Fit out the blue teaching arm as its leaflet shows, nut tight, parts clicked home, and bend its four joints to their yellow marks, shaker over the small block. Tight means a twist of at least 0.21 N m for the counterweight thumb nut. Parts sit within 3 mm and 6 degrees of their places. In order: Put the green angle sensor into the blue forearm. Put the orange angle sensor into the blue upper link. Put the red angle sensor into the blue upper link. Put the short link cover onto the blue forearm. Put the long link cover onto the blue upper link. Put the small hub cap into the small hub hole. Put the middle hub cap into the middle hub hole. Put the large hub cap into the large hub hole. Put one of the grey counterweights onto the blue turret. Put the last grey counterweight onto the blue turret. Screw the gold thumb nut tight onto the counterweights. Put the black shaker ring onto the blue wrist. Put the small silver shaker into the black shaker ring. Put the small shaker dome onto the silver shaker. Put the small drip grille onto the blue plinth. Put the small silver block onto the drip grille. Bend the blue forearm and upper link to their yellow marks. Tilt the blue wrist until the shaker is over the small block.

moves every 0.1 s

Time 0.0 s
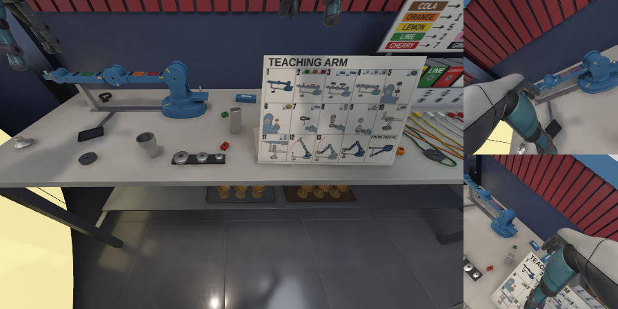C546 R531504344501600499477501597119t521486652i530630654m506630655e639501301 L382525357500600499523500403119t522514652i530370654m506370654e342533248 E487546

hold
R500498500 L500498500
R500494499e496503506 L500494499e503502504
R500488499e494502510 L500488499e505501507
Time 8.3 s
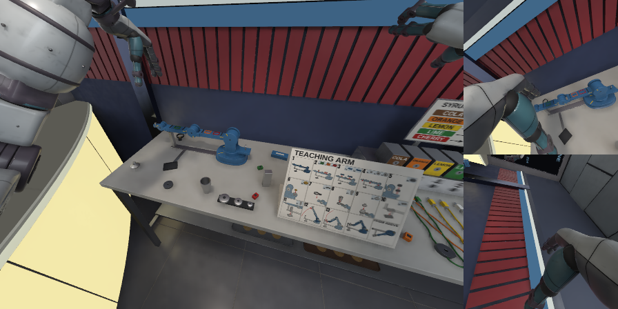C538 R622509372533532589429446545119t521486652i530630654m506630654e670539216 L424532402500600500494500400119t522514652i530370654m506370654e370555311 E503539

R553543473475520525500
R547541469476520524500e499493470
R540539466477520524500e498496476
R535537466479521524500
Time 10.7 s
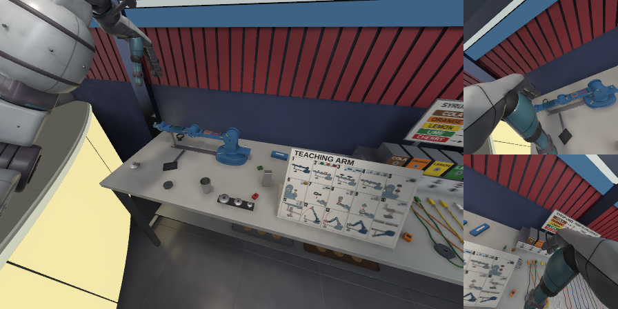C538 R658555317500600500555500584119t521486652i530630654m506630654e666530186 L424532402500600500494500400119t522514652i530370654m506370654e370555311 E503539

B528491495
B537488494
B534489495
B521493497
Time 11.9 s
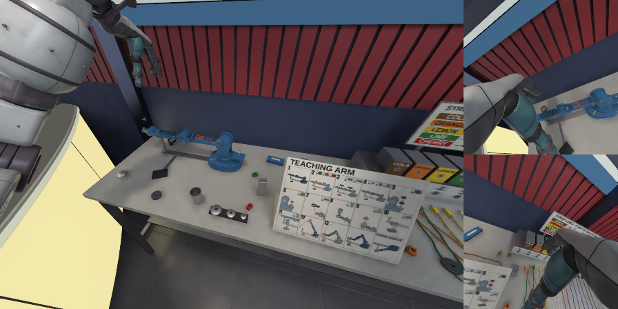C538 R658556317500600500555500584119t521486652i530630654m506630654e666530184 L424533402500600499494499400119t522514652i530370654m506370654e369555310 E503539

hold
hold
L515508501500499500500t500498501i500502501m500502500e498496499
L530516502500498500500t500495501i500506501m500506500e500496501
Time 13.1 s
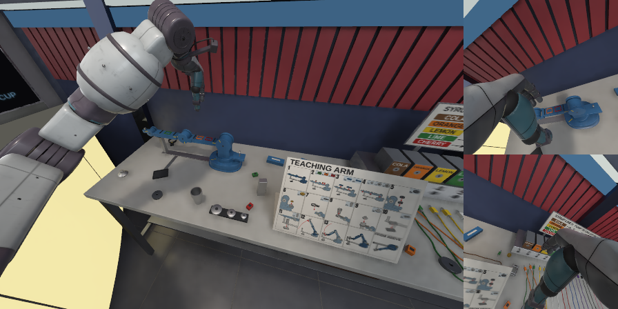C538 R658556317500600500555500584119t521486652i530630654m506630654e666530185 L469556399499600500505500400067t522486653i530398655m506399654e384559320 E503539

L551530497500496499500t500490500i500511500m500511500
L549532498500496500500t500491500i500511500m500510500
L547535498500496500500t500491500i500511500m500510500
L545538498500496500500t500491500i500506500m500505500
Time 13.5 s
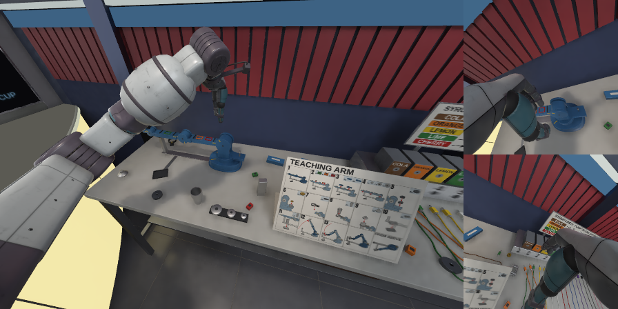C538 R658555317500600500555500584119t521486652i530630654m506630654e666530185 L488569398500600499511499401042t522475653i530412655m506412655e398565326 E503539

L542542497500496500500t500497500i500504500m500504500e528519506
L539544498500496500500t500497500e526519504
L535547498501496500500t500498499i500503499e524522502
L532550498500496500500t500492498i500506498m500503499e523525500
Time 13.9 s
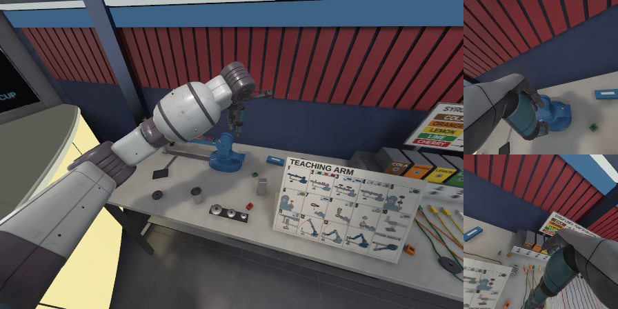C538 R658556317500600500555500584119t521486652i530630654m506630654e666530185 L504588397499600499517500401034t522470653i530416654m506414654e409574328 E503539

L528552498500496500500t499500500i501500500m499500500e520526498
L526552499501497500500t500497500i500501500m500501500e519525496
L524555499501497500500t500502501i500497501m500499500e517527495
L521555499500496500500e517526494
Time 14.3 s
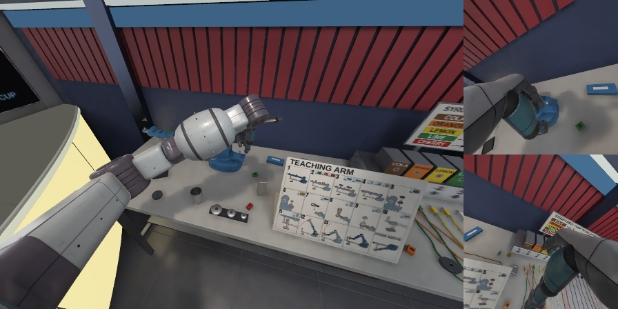C538 R658555317500600500555500584119t521486652i530630654m506630654e666530185 L515610397499600500522500402032t522468653i530416654m506415654e417584327 E503539

L521556498500496500500e517526493
L520554499501496500500e517525492
R500500500 L521554499501497500500e518525492
L518552499500497500500e518523492
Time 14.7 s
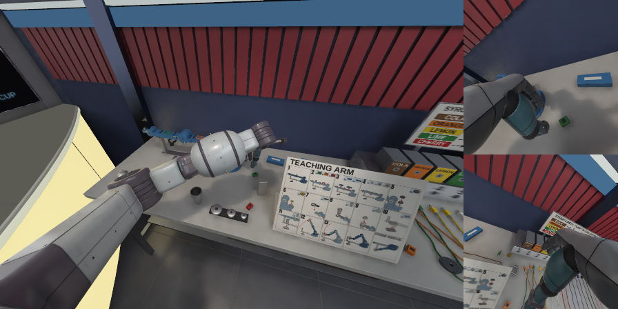C538 R658555317500600500555500584119t521486652i530630654m506630654e666530185 L523632396499600499527500404033t522469653i530415655m506415654e425594324 E503539

L514544499500498499500e513519492
L508535499501498499500e508514493
L503519499
L500507500
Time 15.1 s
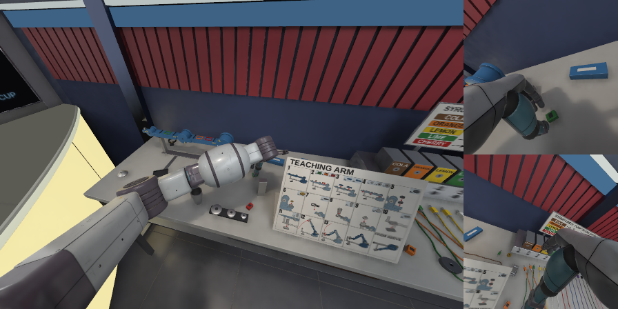C538 R658555317500600500555500584119t521486652i530630654m506630654e666530185 L526644396500600500529500404033t522469653i530415655m506415654e429601321 E503539

hold
L500500500
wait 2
L505505501500499500500
L509509503500498500500
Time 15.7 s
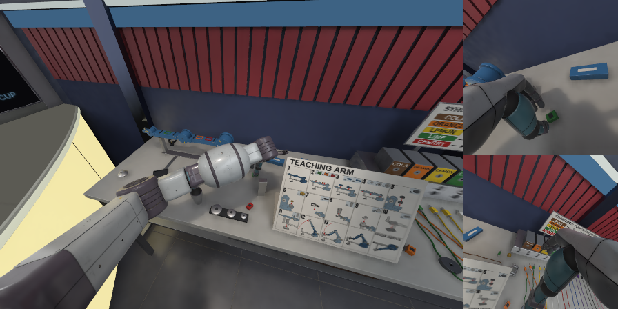C538 R658555317500600500555500584119t521486652i530630654m506630654e666530185 L527645396500600500530500405033t522469653i530415655m506415654e430601322 E503539

L510512503
L508511502500499501500
L504512501
L502510501500499500500
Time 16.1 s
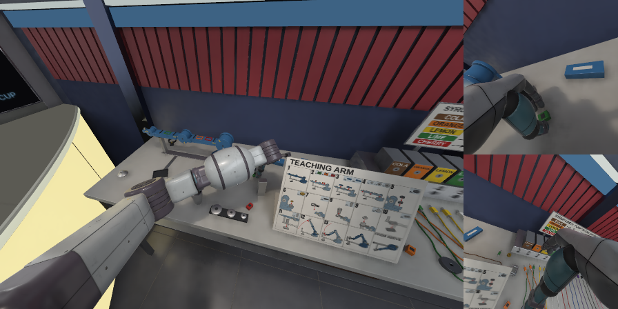C538 R658555317500600500555500584119t521486652i530630654m506630654e666530185 L530650397499600500531500405033t522469653i530415655m506415654e434603321 E503539

L501507500
hold
hold
Lt500498500i500502500m500501500
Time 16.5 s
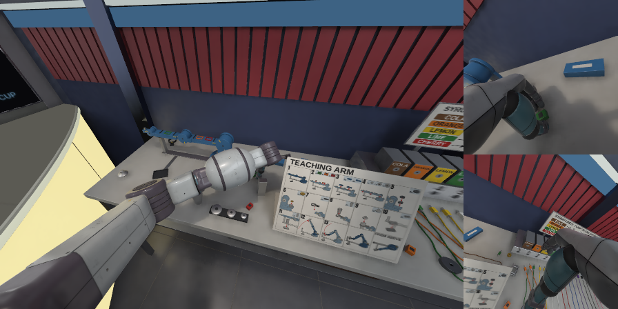C538 R658555317500600500555500584119t521486652i530630654m506630654e666530185 L530652397499600500532500405033t522469653i530415655m506415654e435603321 E503539

Lt500495500i500505500m500504500
Lt500495500i500505500
Lt500495500i500505500m500504500
Lt500496500i500505500m500504500
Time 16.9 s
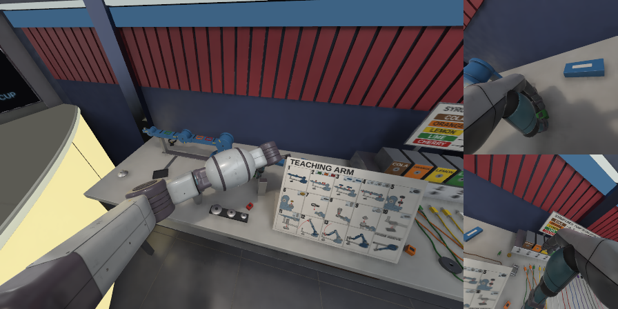C538 R658555317500600500555500584119t521486652i530630654m506630654e666530185 L530652397500600500532500405022t522463653i530421655m506419654e435603321 E503539

Lt500496500i500505500m500504500
Lt500496500i500505500m500504500
Lt500501500i500501500m500504501
Lt500499499i500502499m500499500
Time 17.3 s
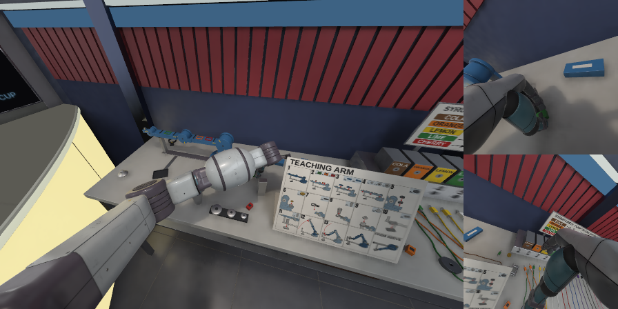C538 R658555317500600500555500584119t521486652i530630654m506630654e666530185 L530651397500600500532500405018t522463654i530424655m506423655e435603321 E503539

Lt500493498i500505498m500500499
Lt501487497i500508498m500502499
Lt501484496i500510497m500504498
hold
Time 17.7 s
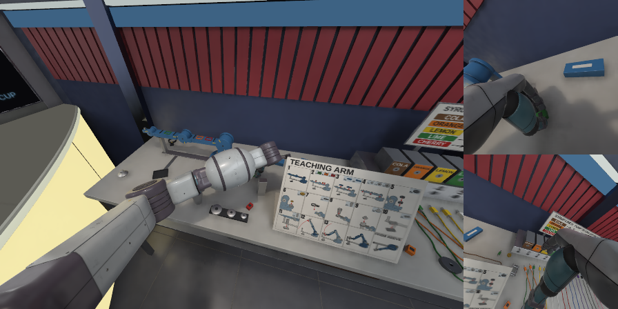C538 R658555317500600500555500584119t521486652i530630654m506630654e666530185 L530652397500600500532500405015t521460653i530425655m506423654e435603321 E503539

Lm500505498
Li499510497
Lt502486496
hold
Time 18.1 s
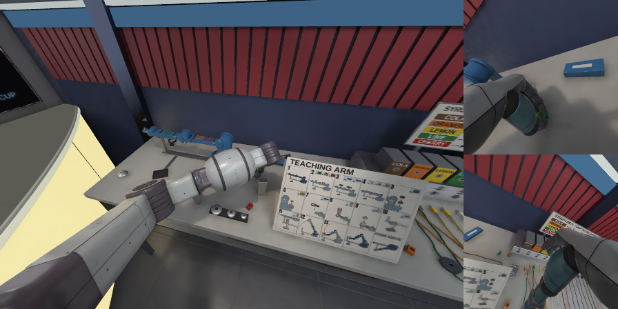C538 R658555317500600500555500584119t521486652i530630654m506630654e666530185 L530652397500600500532500405015t521460653i530425655m505423654e435603321 E503539

L499497500
L497486501500501500500
L494472503e492487507
L488460505500503500500e486481509
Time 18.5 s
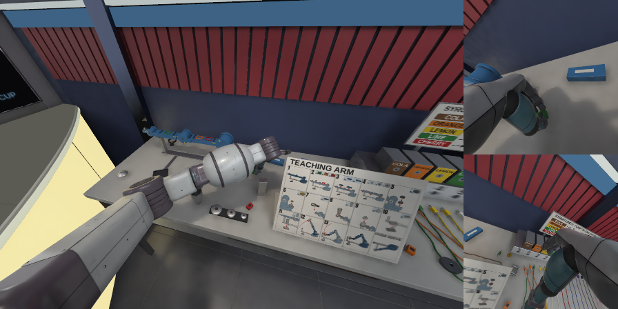C538 R658555317500600500555500584119t521486652i530630654m506630654e666530185 L529644398500600500531500405015t521460653i530425655m505423654e433601322 E503539

L481455508500504500500e480479509
L477452509500505500500e477478508
L475450510500506500500e476476508
L475449510499506500500e476475507
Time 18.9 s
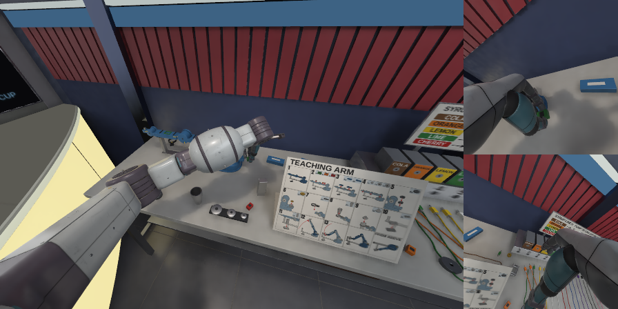C538 R658555317500600500555500584119t521486652i530630654m506630654e666530185 L519624402499600500523501403015t521460653i530425655m505424654e425592325 E503539

L473450511499506500500e477475506
L470453512499506500500e475477504
L466456513500506500500t502489497i500509497m501502499e473477502
L461462515500506500500t502491498i500507498e470479499
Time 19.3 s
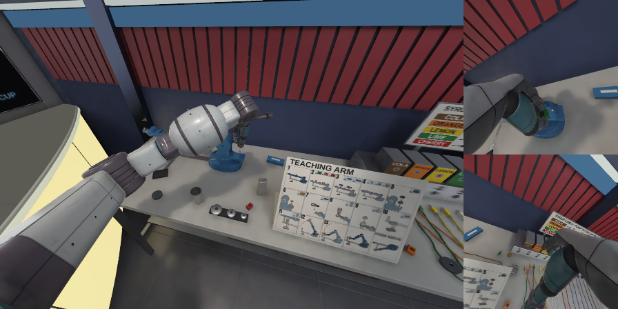C538 R658555317500600500555500584119t521486652i530630654m506630654e666530185 L506605407499600500515500401015t521460653i530425655m506423654e414582327 E503539

L457467517500506500500e468481496
L453474518499507500500e466485493
L450481519499507500500t501489497i499508497e466488491
L448488521500506499500t501487496i499509497e466492489
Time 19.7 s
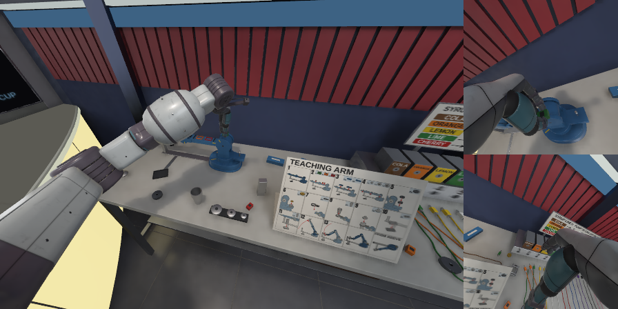C538 R658555317500600500555500584119t521486652i530630654m506630654e666530185 L487595414499600499505499400015t522460653i530426655m506423654e401576325 E503539

L447493521500505499500t502486496i499510497m500503499e467493487
L447497520500506500500e469495486
L447498521500506500500e472495486
L447501521500506500500e474496487
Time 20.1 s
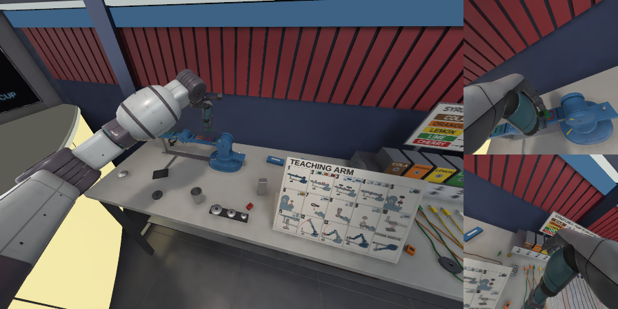C538 R658556317500600500555500584119t521486652i530630654m506630654e666530185 L465594423499600499497499400015t521460653i530425655m506423654e388573319 E503539

L446500521500505499500e476496487
L446500520501505500500e478496488
L447500521501505500500e481495489
L447502520500506500500e484495491
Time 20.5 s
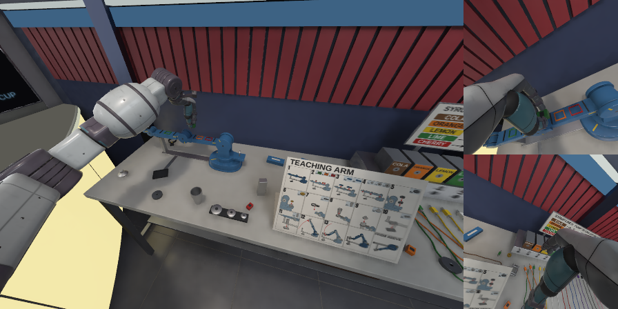C538 R658555317500600500555500584119t521486652i530630654m506630654e666530185 L443594431499600499489499401015t521460653i530425655m506423654e379571315 E503539

L447504520500506499500e487496492
L448509520500506500500e490498493
L449513520501505500500e493499495
L451518519501505500500e495501497
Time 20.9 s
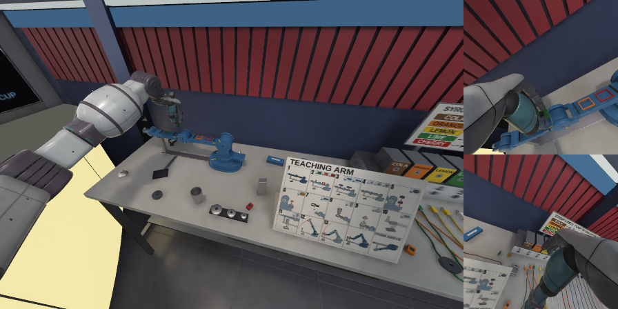C538 R658555317500600500555500584119t521486652i530630654m506630654e666530185 L422598440500600499481499402015t521460653i530425655m506423654e375570312 E503539

L455519518501505500500e498501498
L463519515500504500500e501501500
L472513511501503500500
L481511507501502500500
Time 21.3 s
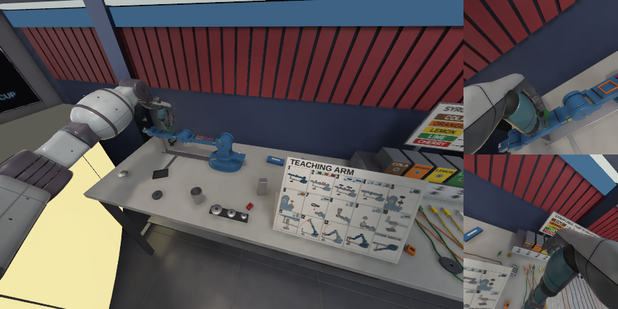C538 R658555317500600500555500584119t521486652i530630654m506630654e666530185 L407605445500600499475499403015t521460653i530425655m506423654e376570312 E503539

L487510505
L493511503500501501500
L496513501t502491498i500508498m500502500
L498509501
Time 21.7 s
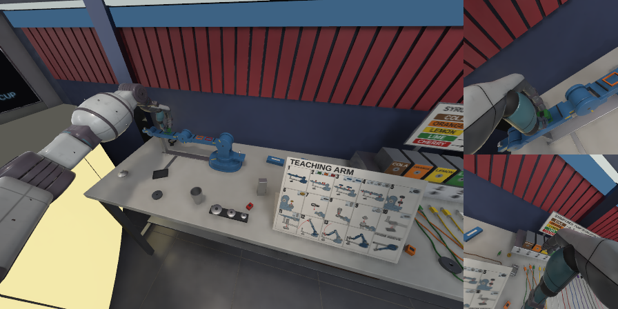C538 R658555317500600500555500584119t521486652i530630654m506630654e666530185 L404610446499600499474499403015t522460653i530425655m506423654e376571312 E503539

Li500508497
L500500500m500502499
hold
hold
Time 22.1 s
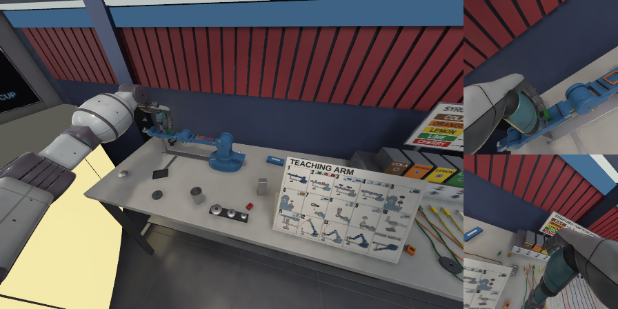C538 R658555317500600500555500584119t521486652i530630654m506630654e666530185 L404610447499600499474499403015t522460653i530426655m506423654e376572312 E503539

hold
L499501500500498499500
L497502500500495498500
L497503500500494498500
L498505501501496499500
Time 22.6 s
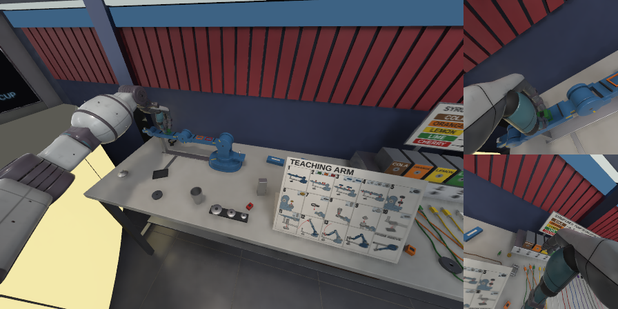C538 R658555317500600500555500584119t521486652i530630654m506630654e666530185 L403611447501600499479499402015t522460653i530426655m506423654e376572312 E503539

L499506501501498499500
L499506500
L500504500t502489497
L500506500t502488497i500508498
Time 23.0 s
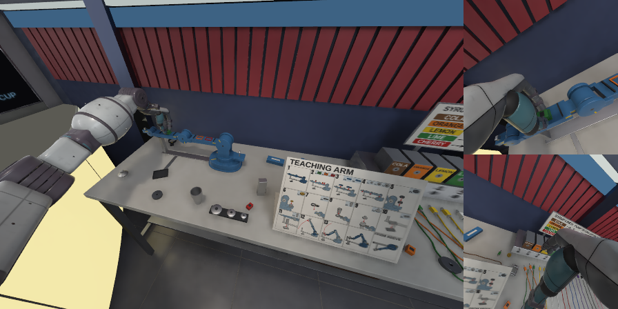C538 R658555317500600500555500584119t521486652i530630654m506630654e666530185 L403612447502600500481501402015t522460653i530426654m506424654e375573311 E503539

L500506501t501486496i499509497m500502499
L500506501i499510497
L500507501
L500508501
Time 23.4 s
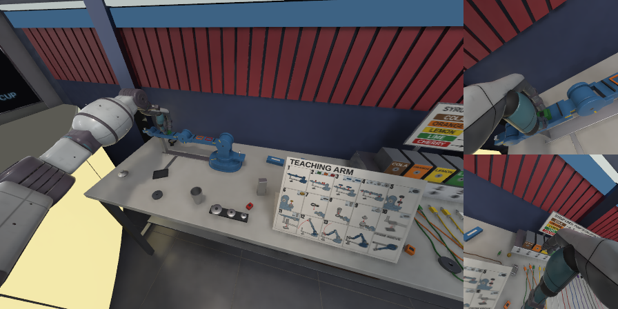C538 R658555317500600500555500584119t521486652i530630654m506630654e666530186 L403613447502600500481501402015t522460653i529426654m506424654e375574311 E503539

L500509501
L500511501
L500512501
L499513501
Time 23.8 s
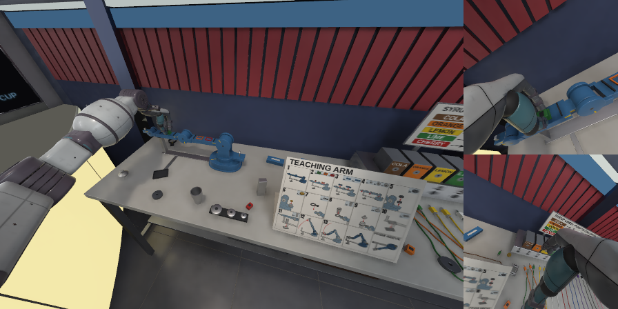C538 R658556317500600500555500584119t521486652i530630654m506630654e666530186 L403613447502600501481501402015t522460653i529426654m505424653e375574312 E503539

L499514501
L499515501
R499501503 L499503502500500500500
L499502502499500500500
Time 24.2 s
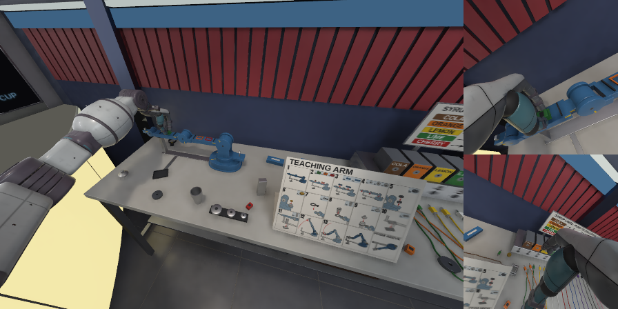C538 R658556317500600500555500584119t521486652i530630654m506630654e666530186 L403613447502600501481502402015t522460653i529426655m506424653e375574311 E503539

L500503502
hold
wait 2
R500500501 L500501501
hold
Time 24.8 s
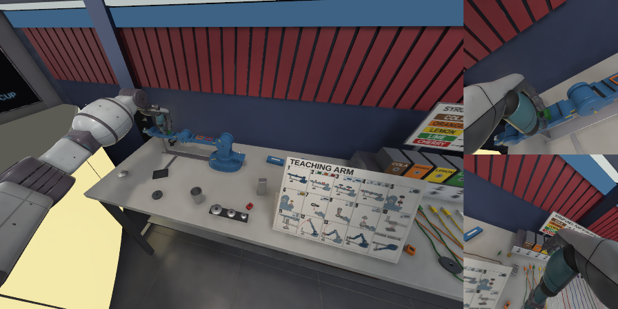C538 R658556317500600500555500584119t521486652i530630654m506630654e666530185 L403613447502600500481501402015t522461653i529426654m506424653e375574311 E503539

hold
hold
hold
L500500500
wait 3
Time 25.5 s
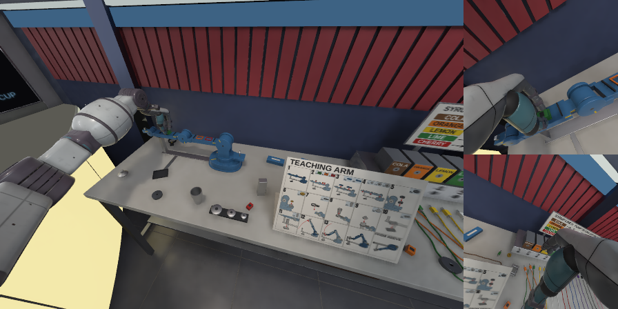C538 R658555317500600500555500584119t521486652i530630654m506630654e666530185 L403613447502600500481501402015t522461653i529426655m506424654e375574311 E503539

R501512497500495500500t500502501i500498501m500498500 L500502501t500490497i500506498
R502525493500489500500t500505501i500494501m500494500 L500503501499500500500t500498500i500501500m500501500
R504536489500484500500t500508501i500492501m500491500 Lt500501500i500499500m500499500
R505542488500481500500t500510501i500491500m500490500
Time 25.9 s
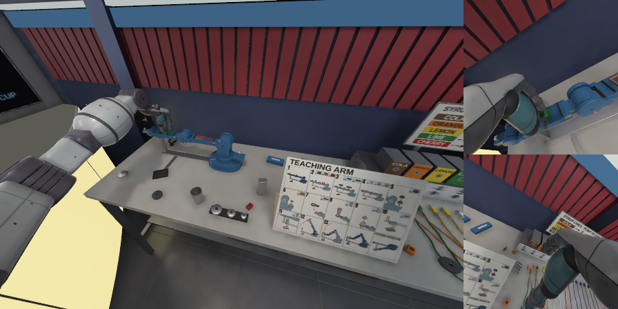C538 R659566314501600500540500592108t522493653i530622655m506623654e664528179 L403613447503600500481500402018t522462654i529425655m505424654e376574311 E503539

R505546488500480501500t500510500i500491500m500489500e491499474 Li500499500m500498500
R505547489500480501500t500511500i500490500m500489500e493501479 L500501500t500501500i500499500m500498500
R504546489500480501500t500510500i500490500m500489500e494501483 L500494498t500503500i500496500m500495500
R504546490500480500500t500511500i500490500m500490500e496502489 L500487495t500506500i500491500m500492501
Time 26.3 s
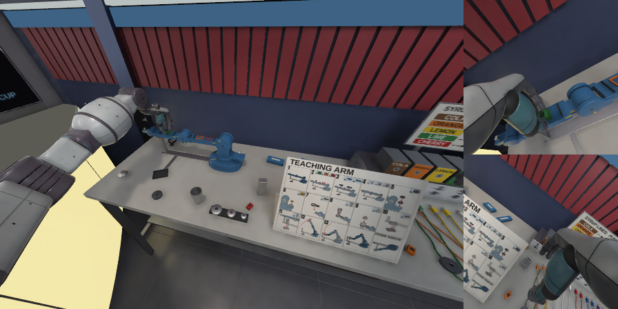C538 R661584309500600499512501599081t522507653i530608655m506609654e661528170 L403611446502600500481500402023t522465654i530422655m505420653e375573311 E503539

R504547491500479501500t500511500i500490500m500490500e499505495 L500486490500499501500t500504500i500493500m500495501
R503546493501479501500t500510500i500489500m500489500e501507500 L501486485m500499501
R503547494501480501500t500510500i500489500m500489500e503509505 L502491478500499500500
R502548495500480500500t500509500i500489500m500489500 L503496471499499500500
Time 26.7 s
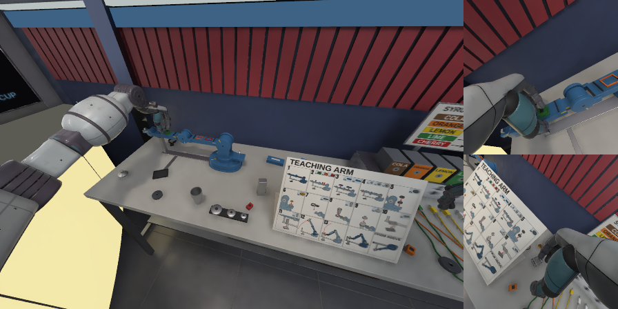C538 R662604307500600500483500599054t522520653i530595655m506595654e661531170 L404608439501600500483500402031t521468653i530416655m505417655e370573307 E503539

R501546497500480500500t500509500i500489500m500489500 L503495461499498500500
R500547498500480500500t500509500i500494500m500495500 L504495452499497500500
R500547499500480500500t500498500i500499500m500499500 L505494445499497500500i500501500
R501547499499480500500t500507498i500493498m500496499 L506493443499497500500
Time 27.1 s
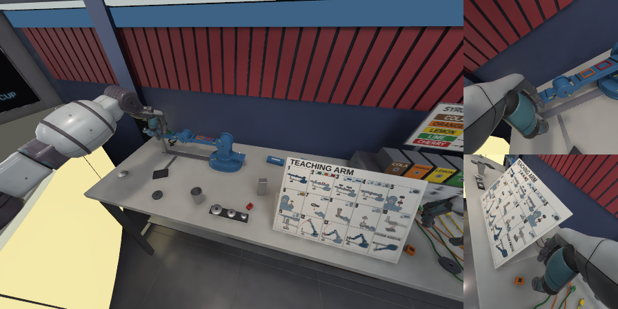C538 R662624306500600500455500590041t522526653i530587655m506588655e664535176 L406605419501600500487500401030t521468653i530417655m505417655e357575293 E503539

R501547499499480500500t500501500i500498500m500498500e508515525 L506493443499497500500e467492462
R501545500500481500500t500501500m499500500 L505494443499497500500
R500540501500486500500t500508499i500495499m500498499 L505494443
R500533500500491500500t500501500i500501500m500499500 L505493443498498499500
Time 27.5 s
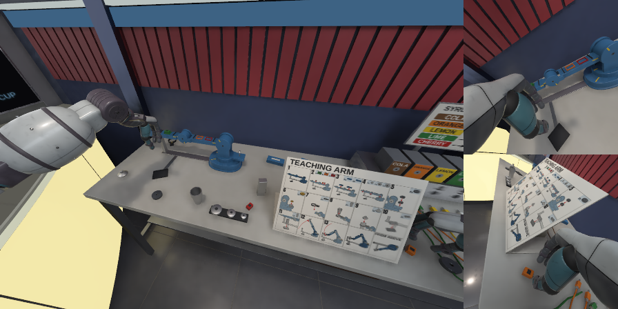C538 R662641306499600500436500577030t522533652i530581654m506585654e667540186 L408602395500600500490500400030t521468653i530417655m505417655e344571277 E503539

R500520500t500502500i500499500 L505493444498497499500
R500508499t500498501i500504501m500501501 L505493446498497500500
L504494454499498500500
Rt500499500 L503497464498498500500e487484478
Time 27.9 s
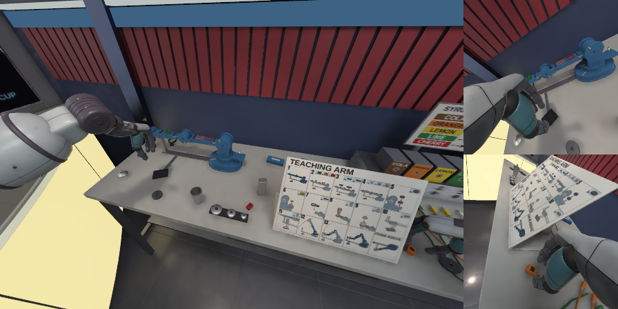C538 R662644305499600500434500575033t522531653i530585655m506585655e668541190 L410600375500600500494500400030t521468653i530417655m505417655e336565263 E503539

L502498480
R500500501
hold
L500500501
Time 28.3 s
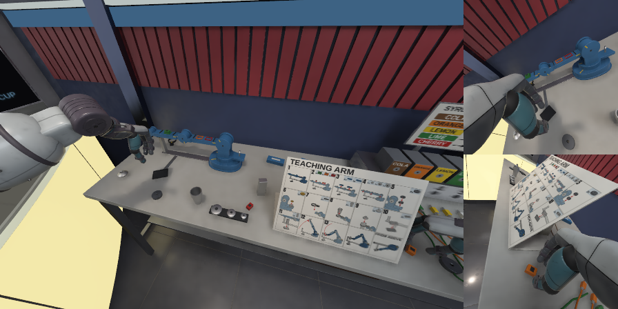C538 R662644305499600500434500575034t521531653i530585655m506585655e668541189 L410599371500600498495498400030t521468653i530417655m505417655e334562259 E503539

R499501500 L500500500500500500500
R496504498
R493508496500501500500
R493510496500502499500
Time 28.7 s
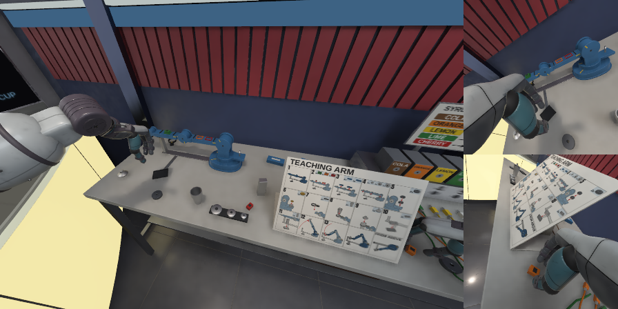C538 R660646304500600500435500576034t521531653i530585655m506585655e668541189 L410599371500600498495498400030t521468653i530417655m505417655e334562260 E503539

R495511497
R496510498
R498510499
hold
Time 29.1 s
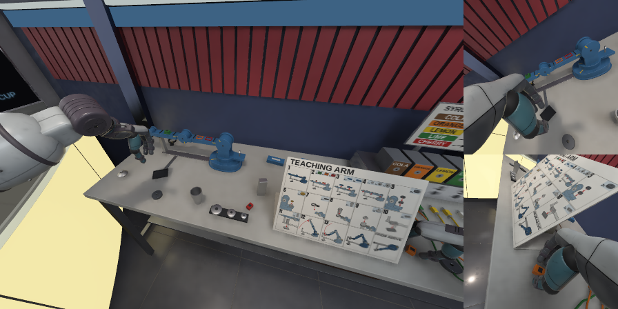C538 R659650304500600500436501577034t521531653i530585655m506585655e668541189 L410599371500600498495498400030t521468653i530417655m505417655e334562260 E503539

R500503500
hold
Rt500503500i500496500m500496500
Rt500504500i500494500m500495500
Rt500504500i500494500m500495500
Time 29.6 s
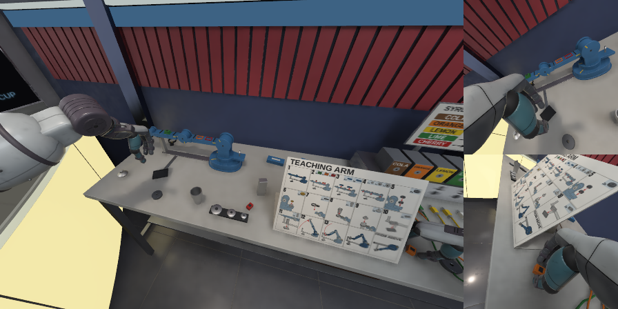C538 R659651304500600500436500577028t522533653i530582655m506582655e668541190 L410599371500600498495498400030t521468653i530417655m505417655e334562260 E503539

Rt500504500i500494500m500495500
Ri500494500m500495500
Rt500503500i500494500m500494500
Rt500504500i500494500m500494500
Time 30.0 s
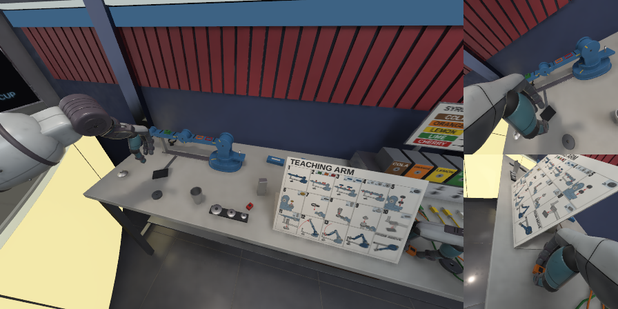C538 R659651304500600500436500577018t522536653i530575655m506576655e668541190 L410599371500600498495498400030t521468653i530417655m505417655e334562260 E503539

Rt500499500i500499499m500498499
Rt500505499i500496498
Rt501511497i500493497m500498498
Rt501516496i500491498m500496499
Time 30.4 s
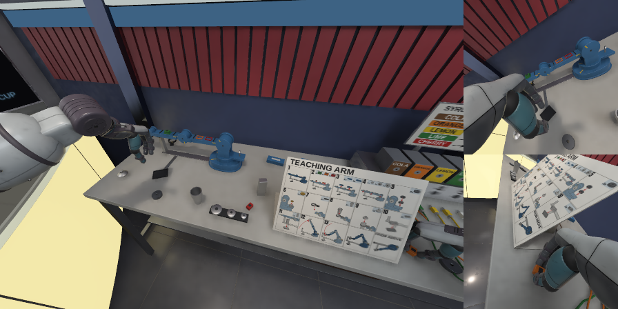C538 R659651304500600500436500577016t522537653i530573654m506574654e668541190 L410599371500600498495498400030t521468653i530417655m505417655e334562260 E503539

Rt501514496i500491497
Ri499490497m501495498
hold
hold
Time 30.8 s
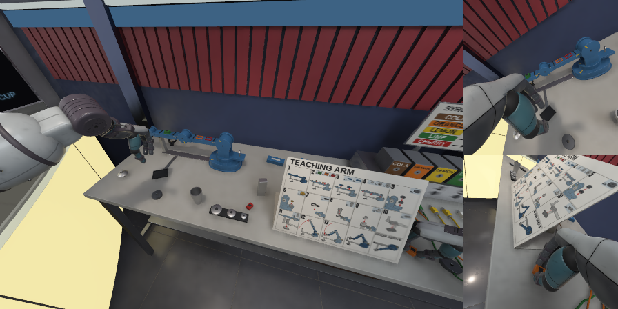C538 R659651304500600500436500577015t522538653i529573655m506574654e668541190 L410599371500600498495498400030t521468653i530417655m505417655e334562260 E503539

R500485500500501500500
R500468500500502500500
R500452500500503500500
R499446499500504501500e494495476
